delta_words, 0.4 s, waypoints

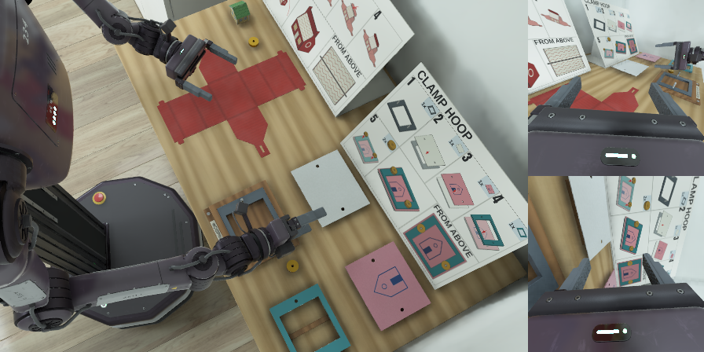R 133 1056 287, 86 28 44, 25 -96 12, 84. L -84 1021 638, 87 8 -48, -48 -3 -88, 110. Base. Camera 1134, 2 94 35, 100 -2 0

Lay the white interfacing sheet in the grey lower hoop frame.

R right 36 down 25 away 19 tipaway 0 L right 0 tipaway 0
